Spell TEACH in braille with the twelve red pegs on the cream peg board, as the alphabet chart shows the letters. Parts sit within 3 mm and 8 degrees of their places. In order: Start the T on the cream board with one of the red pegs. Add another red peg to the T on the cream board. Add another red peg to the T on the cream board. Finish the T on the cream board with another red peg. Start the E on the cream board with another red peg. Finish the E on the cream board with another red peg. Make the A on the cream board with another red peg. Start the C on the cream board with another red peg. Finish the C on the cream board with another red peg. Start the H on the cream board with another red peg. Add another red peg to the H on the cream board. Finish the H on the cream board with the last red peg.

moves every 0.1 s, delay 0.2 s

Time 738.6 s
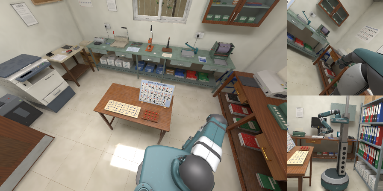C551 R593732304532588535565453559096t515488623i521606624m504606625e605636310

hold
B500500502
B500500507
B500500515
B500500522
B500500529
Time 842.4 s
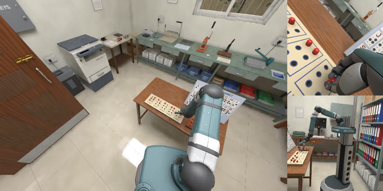C551 R595728374500600500541500591007t515536624i521558626m504558625e578590326

R500505500t501507498i500495498m500497499
R500510500t499500500i500499500m500499500
R500508499t500498500i500502500m500502500
R500503500t500496500i500504500m500504500
Rt500495500i500506500m500506500
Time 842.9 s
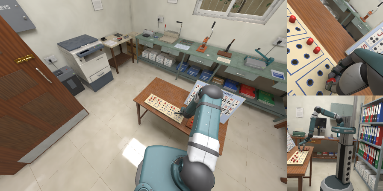C551 R595730373500600500541500591008t515535625i522559626m504558625e579592326

R500500501i500505500m500505500
Rt500498500i500502500m500502500
R501498501
R500490500
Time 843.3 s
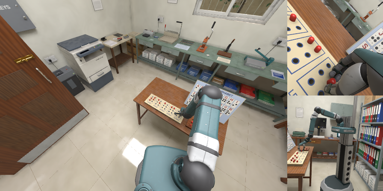C551 R595731374500600500541500591019t515530625i521564626m504564625e579592327

R501481499
R503475497
R508475493500502500500t500498500i500501500m500502500
R521482482500506500500
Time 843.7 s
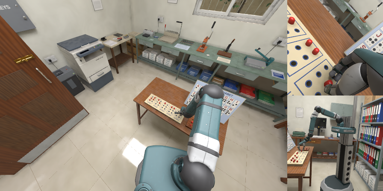C551 R596727374500600500541500591019t515530625i521564626m504564625e578589325

R534491471500510500500
R540498465500511500500
R540502465500511500500
R534505470500510500500
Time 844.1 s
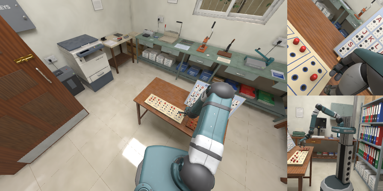C551 R604719366500600500548500588022t515528625i521565626m504566625e583581320

R526507477499508500500
R517506486499505500500
R509504492
R504502496
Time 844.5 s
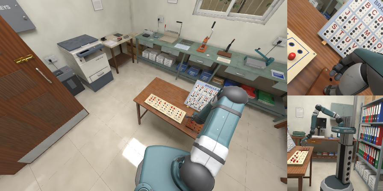C551 R618721354500600500560500580023t515528625i521565626m504566625e592582314

hold
hold
hold
R500508500
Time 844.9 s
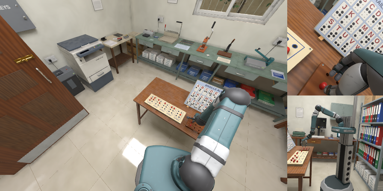C551 R620722352500600500562500579023t515528625i521565626m504566625e594583313

R500516500
R500519500
R500516500t500506500i500493500m500495500
R500512500
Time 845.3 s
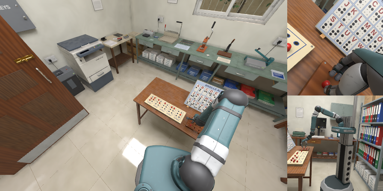C551 R620726352500600500562500579023t515528625i521565626m504566625e595586314

R500507501t500506500i500493500m500495500
R500503500t500505500i500492499m500495500
Rt500500499i500498499m500495500
Rm500494500
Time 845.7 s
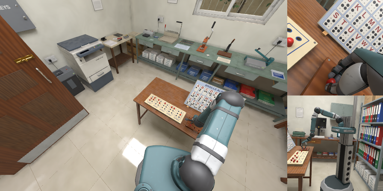C551 R620731352500600500562500579011t515533625i522559626m504561625e596591316

Rt500503499i499496499m500499499
Rt501509498i499493498
Rt501513497i499491497m500498498
R500495500i499491497
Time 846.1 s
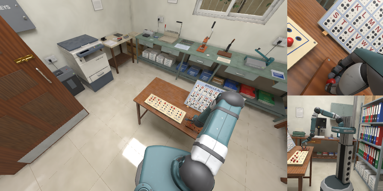C551 R620731352500600500562500579009t515533624i521557626m504558626e596591316

R500488500m500496498
R500483499
R500480500t501511497i499491497
R499479501
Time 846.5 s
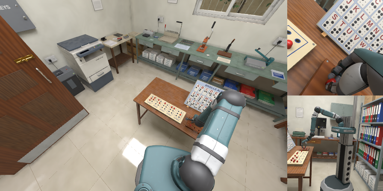C551 R620727352500600500562500579007t515535624i521557626m504558625e596589315

R496479504500499500500
R484485513500496500500t502512497i499491497
R473492523500492500500t502513496i499490497
R466497528500490500500
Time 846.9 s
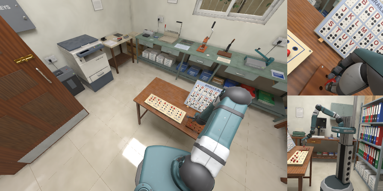C551 R618719353500600500561500579007t514535624i521556626m503558625e593581313

R465499530500490500500
R464500530500490500500i500490496
R463500530500490500500t502513496i500489496
R466502528500491500500t502514496
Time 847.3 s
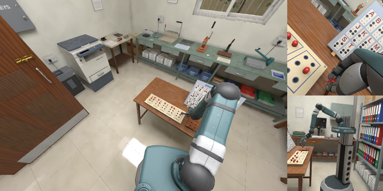C551 R605718365500600500549500587007t515535625i521556626m503558625e585579318

R470505524500492500500t502514495m501496498
R478506518500495500500t502515495i498490496m501495498
R486506512501497500500
R492506506
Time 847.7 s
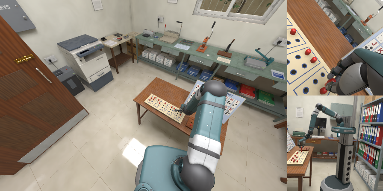C551 R592719376500600499537500593006t514536624i522555626m504558625e576581323

R497507501
R499504500500500500500
hold
hold
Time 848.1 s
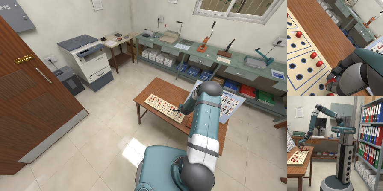C551 R589722378500600500535500594006t514536624i521556626m504558625e574584326

R500500500
R500501500
R500507501
R499512501
R499514500
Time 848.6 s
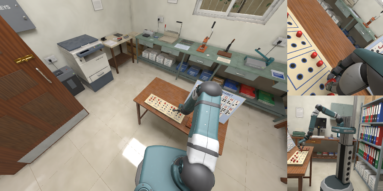C551 R589722378500600500535500594006t514536624i521556626m504558625e574585326

R500512500
R500507500
hold
hold
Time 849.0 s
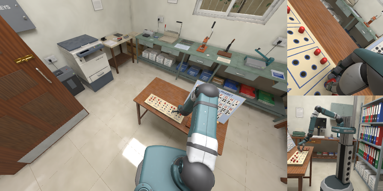C551 R589728378500600500535500594006t514536624i521556626m504558625e574590328

R500506499t502511497i499492497m500496499
R500511499t501504499i500497499m500499499
R500508500t500499500i500501500m500501500
Rt500497500i500503500m500503500
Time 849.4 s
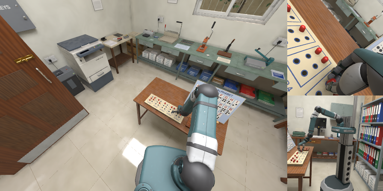C551 R589729378500600500535500594007t514535624i522556626m504558625e574591328

R500500500t500495500i500505500m500505500
R501500501t501494500i499509499m500506500
Rt501497500i499506499m500504500
R500499501i500503500m500501500
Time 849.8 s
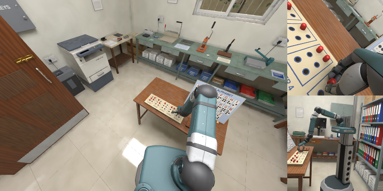C551 R589731378500600500535500594015t514531625i522560626m504563625e574593329

R500490500m500499500
R500481500i500499500
R502475497
R506475491500502500500t500499500i500501500m500501500
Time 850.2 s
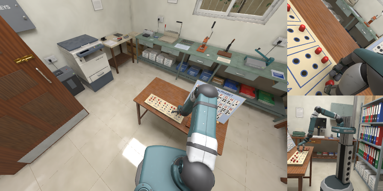C551 R589728378500600500535500594021t515529625i521565626m504565625e574591328

R516482478500505500500
R526492465499508500500
R530498459499510500500
R531499458500511500500
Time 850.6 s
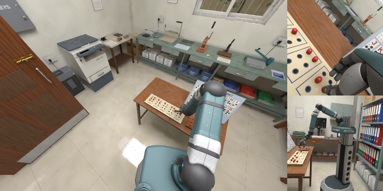C551 R594719372500600500540500592022t515528625i521565626m504565625e576582324

R532501457500511500500
R532503458500511500500
R527505465500510500500
R520507473499507500500
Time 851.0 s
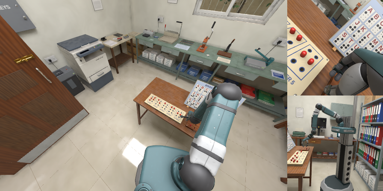C551 R606719354500600500554500584022t515528625i521565626m504565625e586579317

R513506483499504500500
R507504491500502500500
R504501496500501500500
hold
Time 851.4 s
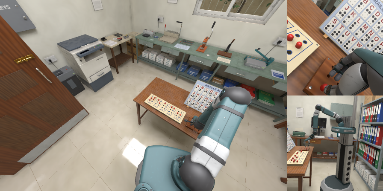C551 R613722345500600500562500579022t515528625i521565626m504565625e593581313

hold
hold
R500508500
R500516500
R500519500
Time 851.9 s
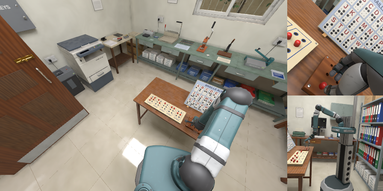C551 R614722344500600500562500578022t515528625i521565626m504565625e594581313

R500517501t500506500i500494500m500495500
R500512500
R500507500t500506500i500494500m500495500
R500503500t500505500i500493500m500494500
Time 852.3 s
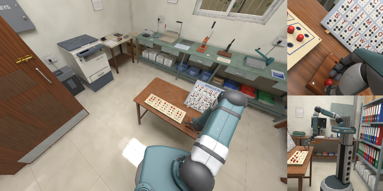C551 R614729344500600500562500578020t515529625i521564626m504564625e596588315

Rt500500499i500498500m500495500
Rm500494499
Rt501506498i499495498m500499499
Rt501512497i499491497m501499498
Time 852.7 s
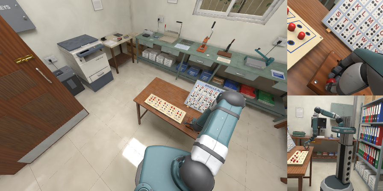C551 R614731344500600500562500578010t515533625i522558626m504558626e596590315

R500499499t501514497i499491497m501498499
R500494499t501512497m501497499
R500488500i499491497m500496498
R500483500
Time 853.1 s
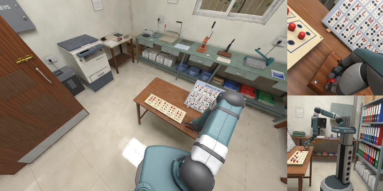C551 R614731344500600500562500578008t515535624i521558626m504558625e596590315

R500480500i499490497
R499479502t501512497
R497479507500498500500t501512496
R490485521500495500500t501513496
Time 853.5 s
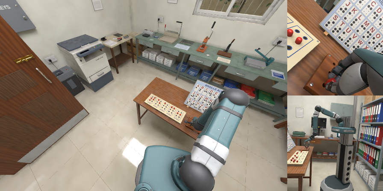C551 R614724344500600500562500578007t515535624i521557626m504558625e595583313

R482492536500492500500
R478497544500490500500m500496498
R477499546500490500500i500490496
R476500546500490500500t502514495i499489496m501495498
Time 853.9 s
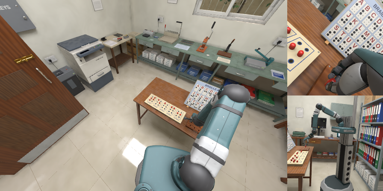C551 R610718353500600500557500582007t514535625i521557626m504558625e589578315

R476500546500491500500t502515495m501495498
R477502543501492500500
R480504536501494500500
R486505526500495500500
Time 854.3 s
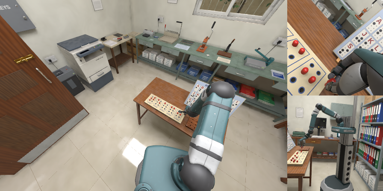C551 R601718372500600499544501590007t514535624i521557626m504558625e580580321

R490506518500497500500
R495507509
R498508503
hold
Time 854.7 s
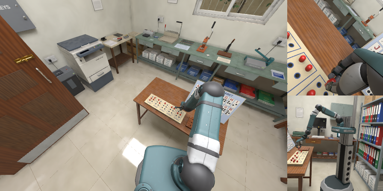C551 R595720384500600499537501593007t514535624i521557626m504558625e575585325

hold
hold
R499507500
R499513500
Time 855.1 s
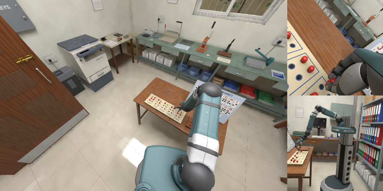C551 R594722385500600500537500593007t514535624i521557626m504558625e575587326

R499515500
R499512500
R500507499
R500502500
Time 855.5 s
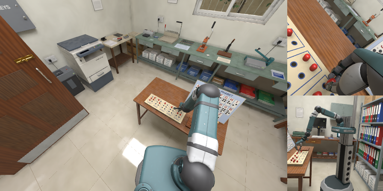C551 R594726385500600500537500593007t514535624i521557626m504558625e575591327

R500500500
hold
R500501500t502511497i500492497m500496499
R500506500t501504499i500497499m500499499
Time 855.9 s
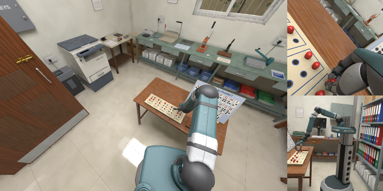C551 R594728385500600500537500593007t514535624i521557626m504558625e576592328

R500510500t500499500i500501500m500501500
R500507500t500497500i499503500m500503500
R500502500t500495500i499505500m500505500
R500500500t500495500i500508500m500506500
